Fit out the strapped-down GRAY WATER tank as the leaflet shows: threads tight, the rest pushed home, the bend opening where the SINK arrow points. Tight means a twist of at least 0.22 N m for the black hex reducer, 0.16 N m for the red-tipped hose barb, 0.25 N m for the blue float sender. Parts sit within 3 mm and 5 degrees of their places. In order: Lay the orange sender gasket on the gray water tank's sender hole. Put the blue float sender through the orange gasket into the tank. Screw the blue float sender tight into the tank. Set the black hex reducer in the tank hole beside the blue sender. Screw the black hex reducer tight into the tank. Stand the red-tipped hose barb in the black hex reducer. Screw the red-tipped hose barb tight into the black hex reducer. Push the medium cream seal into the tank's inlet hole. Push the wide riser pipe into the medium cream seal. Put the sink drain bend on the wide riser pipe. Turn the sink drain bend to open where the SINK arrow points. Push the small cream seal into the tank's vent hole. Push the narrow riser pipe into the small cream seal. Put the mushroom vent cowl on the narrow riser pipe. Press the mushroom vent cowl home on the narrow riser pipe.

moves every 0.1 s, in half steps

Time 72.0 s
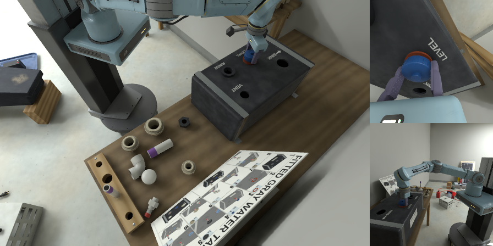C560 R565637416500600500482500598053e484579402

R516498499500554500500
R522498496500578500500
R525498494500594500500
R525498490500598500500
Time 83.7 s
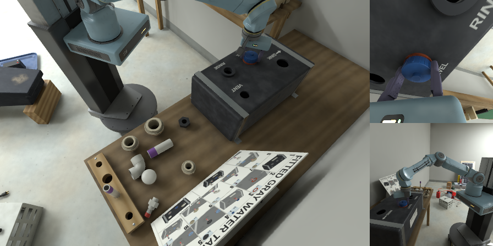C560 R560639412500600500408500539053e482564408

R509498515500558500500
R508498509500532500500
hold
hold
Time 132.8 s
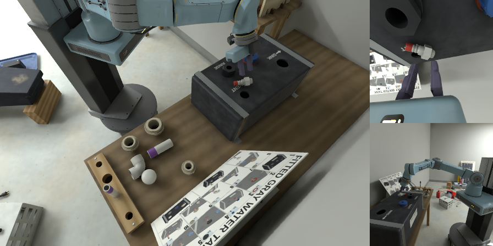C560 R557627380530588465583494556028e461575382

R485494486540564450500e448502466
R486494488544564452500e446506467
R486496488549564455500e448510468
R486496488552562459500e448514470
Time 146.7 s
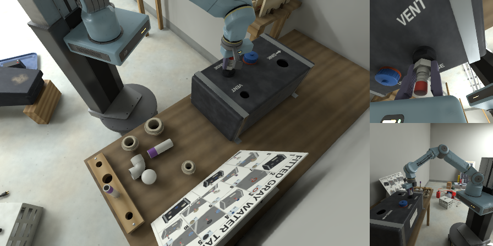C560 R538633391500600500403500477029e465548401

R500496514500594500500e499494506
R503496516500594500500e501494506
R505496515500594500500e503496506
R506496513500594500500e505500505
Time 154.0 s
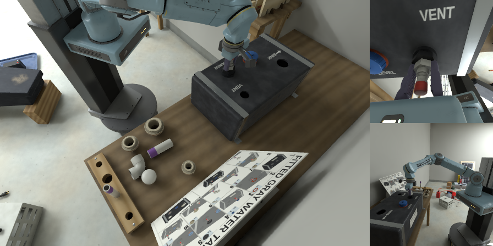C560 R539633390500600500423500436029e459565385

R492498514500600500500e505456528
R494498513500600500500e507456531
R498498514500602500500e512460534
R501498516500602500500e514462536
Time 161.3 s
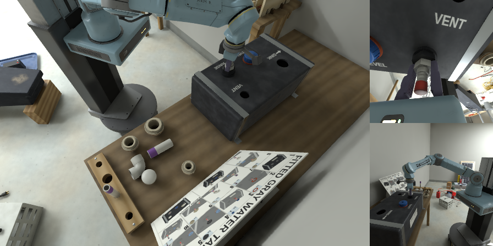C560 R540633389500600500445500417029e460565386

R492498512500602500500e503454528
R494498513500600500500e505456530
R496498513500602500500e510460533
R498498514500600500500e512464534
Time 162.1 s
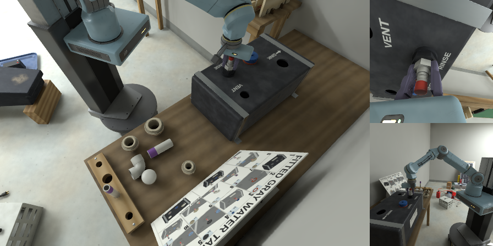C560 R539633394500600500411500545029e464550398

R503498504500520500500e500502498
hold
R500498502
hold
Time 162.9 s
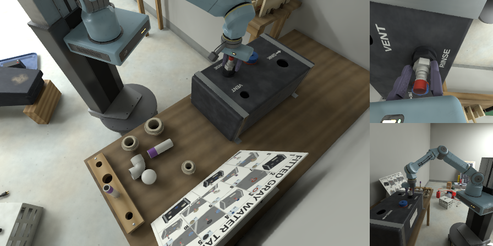C560 R539633394500600500415500552041e464550398

hold
R498500500
R494500503
hold
hold
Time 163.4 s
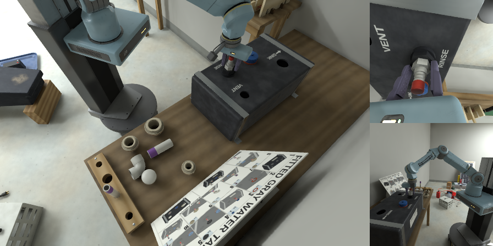C560 R538633395500600500415500553041e463550398

R500500500
hold
R500494500
R500474500
R495452497500500500518
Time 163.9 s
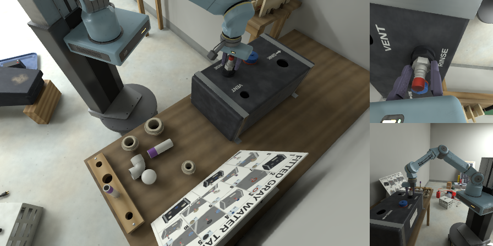C560 R538631395500600500415500553041e463548399

R475448484496494499500
R450458468491488497500
R427480454487486496500e431460486
R416504449485484496500e426466480
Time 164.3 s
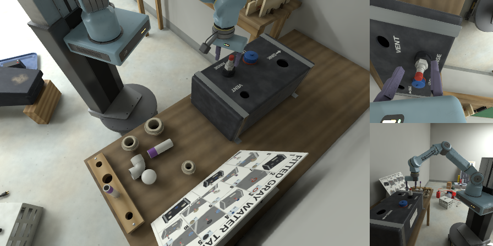C560 R528622388502600494411505546059e452540398

R412520446483480497500e430472484
R412524446481478497500e433474487
R414528448482478499500e437480489
R414530446480478499500e441482490
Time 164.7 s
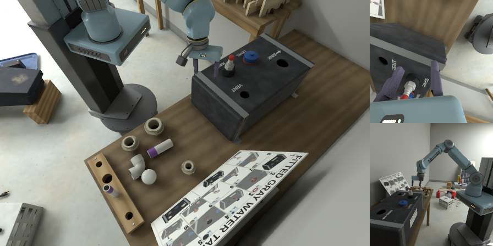C560 R509627376506598481405512530059e437534395

R416532446478478500500e448486493
R414534446476476500500
R414536446476476502500
R416534448476476502500e458496493
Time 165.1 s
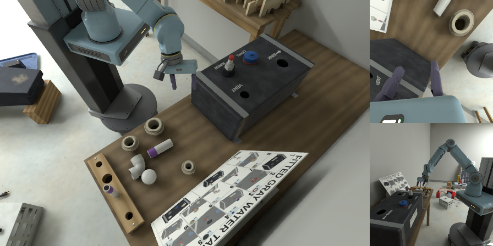C560 R490635364511593466402515511059e427531394

R418532449478478502500e457502487
R418532449478478504500e454510480
R420534451476480504500e446520471
R414536448474480504500e435530465
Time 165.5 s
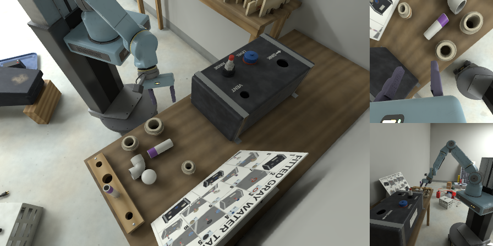C560 R472642354515587453401513493059e416533390

R414534448477480506500e425536462
R416534448477482506500e418544461
R416534448479484506500e415548466
R416534449481484507500e416550472
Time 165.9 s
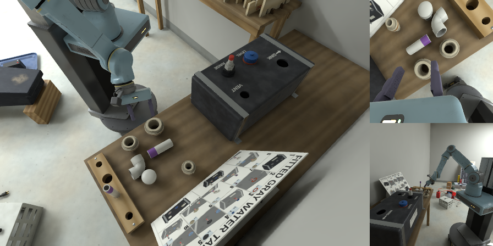C560 R454650342519579442403507477059e399542382

R422536450483486507500
R433536455485490505500
R456532469490494504500
R479524483
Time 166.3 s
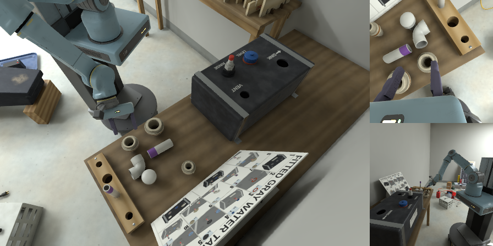C560 R440658333521573435405500469059e385553377

R492514491
R495508495
hold
hold
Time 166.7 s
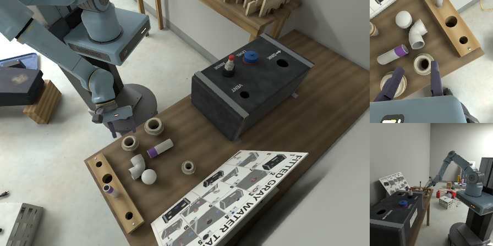C560 R439660332521573435405500469059e383555376

hold
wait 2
R504522497
R508546497
R507552493
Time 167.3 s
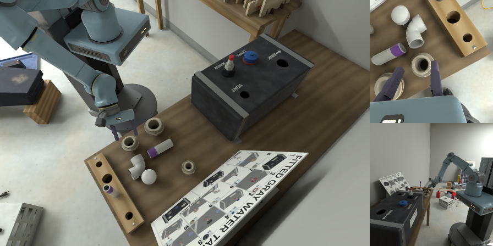C560 R440666331521573435405500469059e384560374

R507546491
R509534492
R509524494
hold
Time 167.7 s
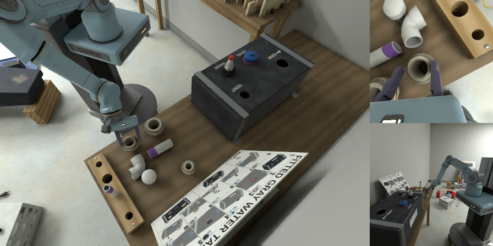C560 R441673329521573435405500469059e385568370

hold
R500500500500500500484
hold
hold
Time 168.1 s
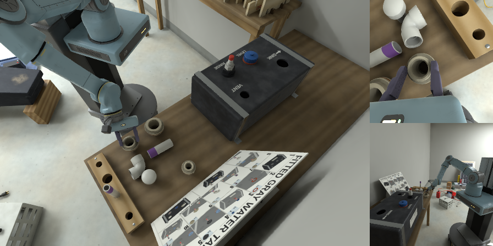C560 R441673329521573435405500469050e385568370

hold
hold
hold
hold
hold
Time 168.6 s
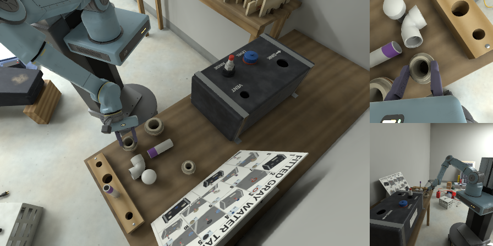C560 R441673329521573435405500469043e385568370

R511474502500498500500
R527448503500496500500
R553436511500492500500
R574438518502490502500
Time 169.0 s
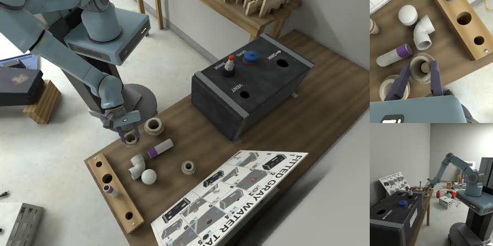C560 R447664331523573436406500466043e389560373

R587438522502488502500
R588442526502488502500
R588444527502488500500
R588446527502486500500
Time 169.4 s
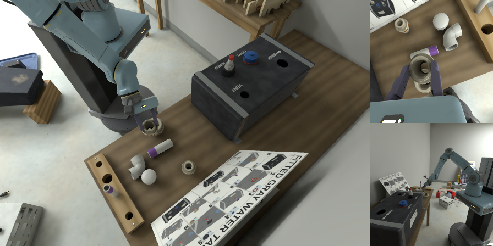C560 R466651336528575440409500458043e405547378

R586448528502484502500
R589448531502484502500
R591452533502484500500
R591452533500484500500e554472533
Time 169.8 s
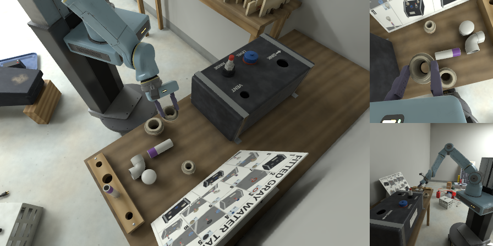C560 R485640343534576444415500447043e418538386

R591454535500482500500
R592456537502482500500
R590460537502484500500
R592460539500484500500
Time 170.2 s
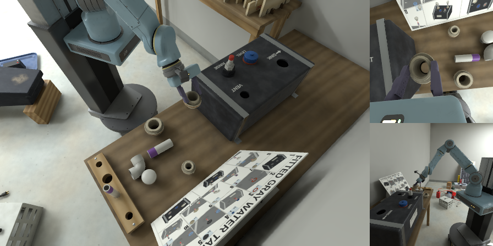C560 R505630351541576450423500437043e431533394

R593462543500482500500
R591464543500482500500e548492532
R591468543500482498500
R591472545500484498500
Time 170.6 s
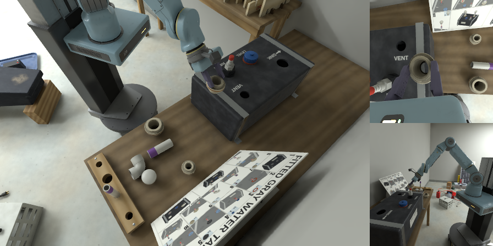C560 R523623360547576455431500428043e442531401

R591474547498484500500
R594478549498484498500e542518509
R594482549500484498500
R592486551500484498500
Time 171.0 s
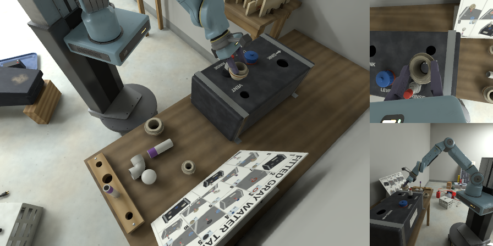C560 R546618371554575461441500419043e452534404

R591492555500486498500
R591498557498486498500
R589506558498486498500
R585514560500488498500
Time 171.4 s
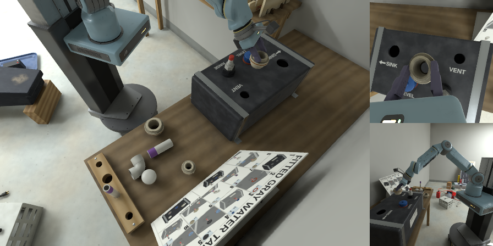C560 R566617384558574467450500413043e464542407

R572522555500492498500e555544511
R561528550498492498500
R541528536
R520522521500498498500
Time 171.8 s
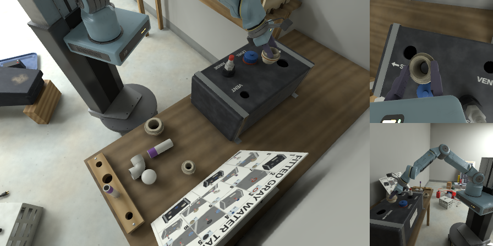C560 R579623395560573469455500411043e474550410

R506510509
R501506504
R500504502
hold
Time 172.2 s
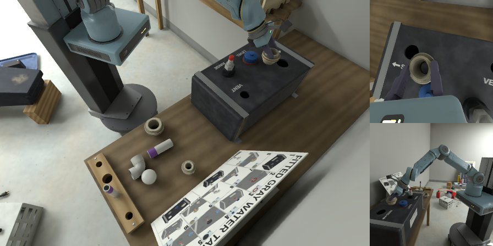C560 R580625396561573469455500411043e475551410

hold
hold
hold
R521502504
R542506509
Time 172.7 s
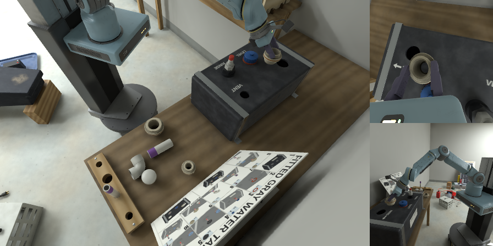C560 R583625397561573470455500411043e477552411

R555508511
R555506511
R553508511
R544510511
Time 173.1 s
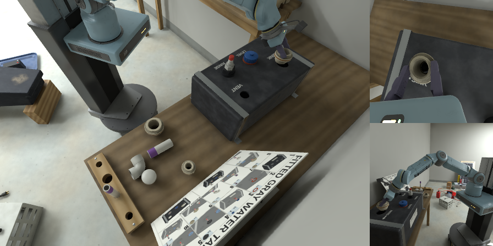C560 R595627399561573470455500411043e485563413

R527510505
R513514504
R502516500
R500518500498500498497
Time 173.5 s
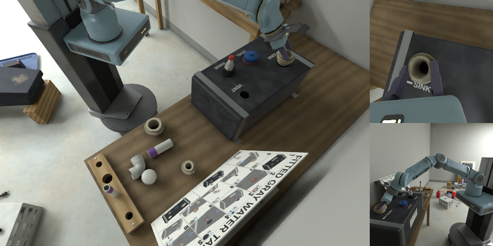C560 R597630400561573469455500411045e488567415

R500528500
R500536500500500500505
R499546504503500504500
R499544504501498506500
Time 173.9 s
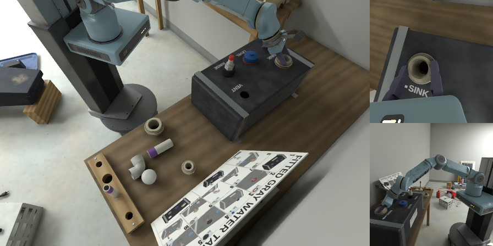C560 R597635399562572469455500411046e489570415

R497556505502498510500
R497572507502496512500
R495574507500496514500
hold
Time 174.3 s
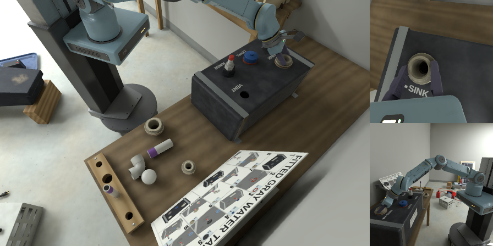C560 R597635399563572470455501411047e490571415

R495574507
hold
R497570507
R497544505500498510500
R498518502501500506500
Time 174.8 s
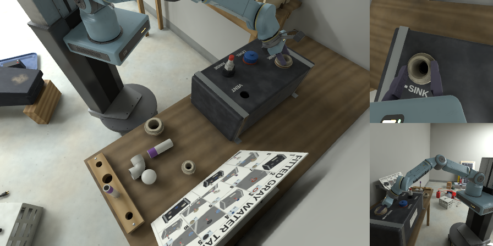C560 R597635399563572470455501411047e489570415

R498504500500500502500
R500494500
R500492500
hold
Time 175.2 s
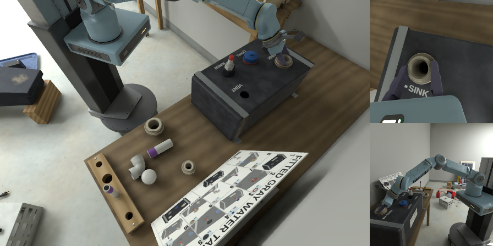C560 R597635399562572470455501411047e489570415

hold
R500492500500500498513
hold
hold
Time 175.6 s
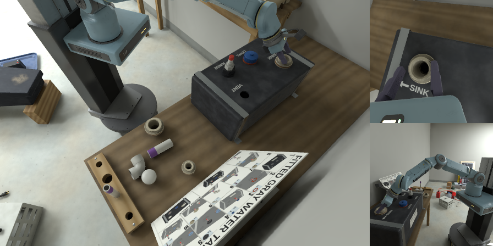C560 R597634399563572469455501411060e489569415

hold
R498506498
R495508495
R497506492
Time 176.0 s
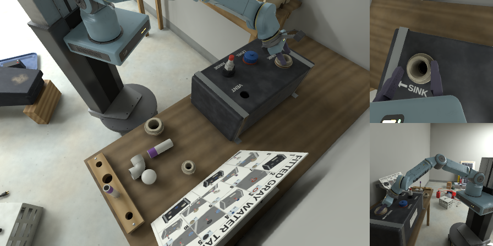C560 R597635399562572470455501411060e488569415

hold
hold
R498502500
hold
hold
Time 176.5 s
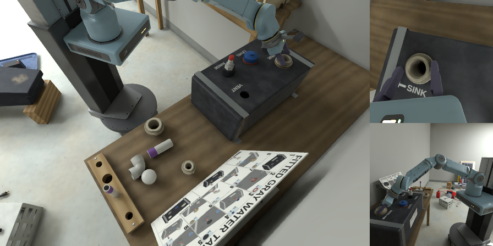C560 R596635398562572470455501411060e488569414

R491474497502502500500
R478450492508506499488e472466480
R454444469517512495500
R434458448525518494500
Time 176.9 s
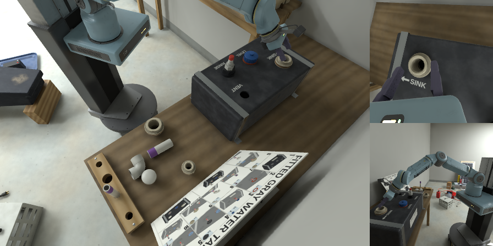C560 R591627396562573471451508413060e483562410

R418468439531522493500
R413484442535524494500
R409498441537526494500
R407506443539526493500
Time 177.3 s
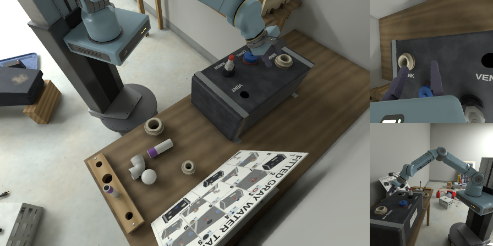C560 R573623382561576479437531428048e466552398

R408512449540528495500
R404518448542532497500
R404522452542532497500
R405526453544532498500
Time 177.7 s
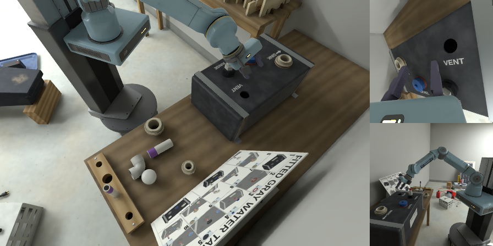C560 R552626371560579489425551457048e448550387

R405530453545534500500
R405530455543534501500
R405532457543536503500
R403536458545536504500e411542454
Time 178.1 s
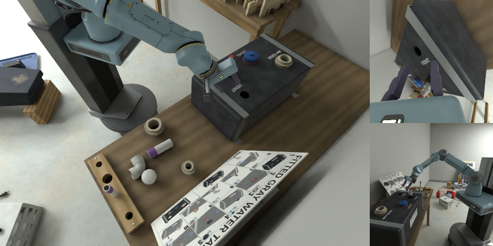C560 R532632361558581500419558496048e430555377

R406538459544536507500e404560452
R408536459542534507500e408562459
R408538459540534507500e413564466
R406542459540534509500e412568473
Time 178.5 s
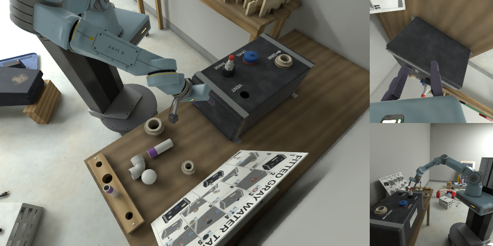C560 R511641352555583511420548536048e409568368

R408540461539532512500e419570479
R408542461537532512500e422572485
R408544459535532512500e429572490
R408546461533530513500e435564497
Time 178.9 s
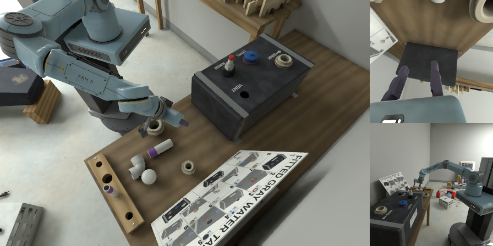C560 R491650343552583521430527566048e392584364

R410548459531528513500e443566500
R414546460529524513500e454564502
R419550463524522512500e460566503
R427550468520518511500e468552505
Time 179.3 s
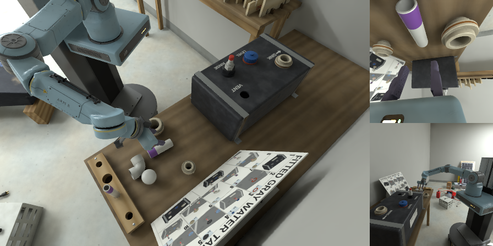C560 R472660334549582529443505582048e381598364

R451540476511510506500e484534503
R480528487
R493518495
R495508497
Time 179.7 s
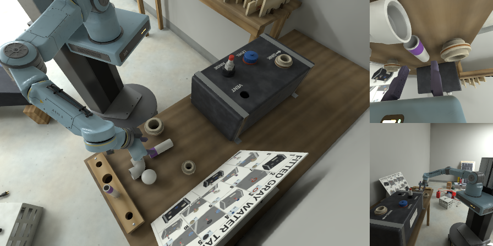C560 R465667331548582531446500584048e379603365

R498502498
hold
hold
hold
hold
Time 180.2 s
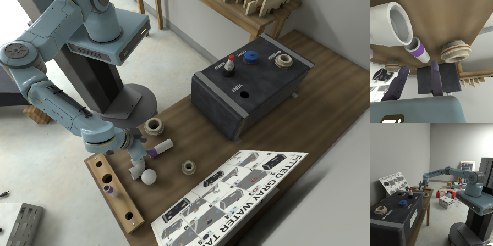C560 R465667330548582531446500584048e379603365

R512522498
R522546496
R520552499500500502500
R514546502
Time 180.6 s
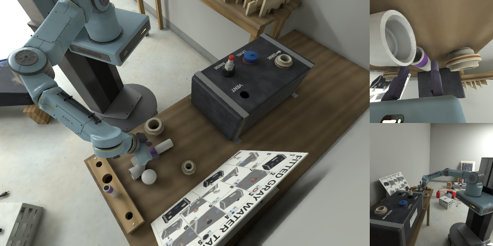C560 R469676330548582531446499584048e383608364

R512534498498502500500
R509522494
R505508495
hold
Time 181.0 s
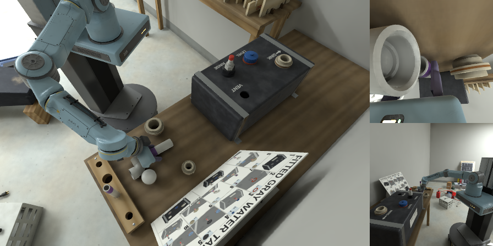C560 R470680329548582530447500585048e386611364

R500500500
R500500500500500500460
R500500500500500500460
R500500500500500500460
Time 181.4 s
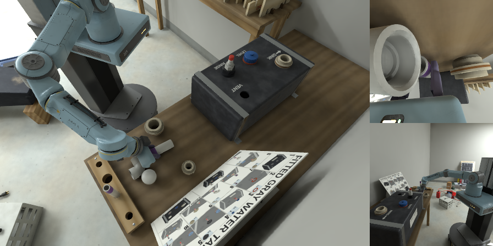C560 R470680329548582530447500585032e386611364

R500500500500500500466
hold
hold
hold
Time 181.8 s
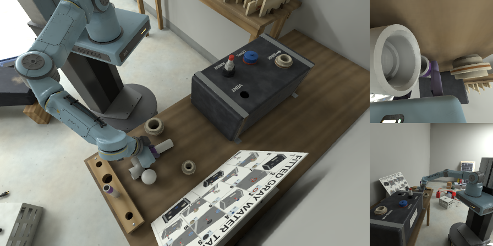C560 R470680329548582530447500585031e386611364

hold
R506468499495496497500e496492499
R516434497491490493500
R536416498484482489500
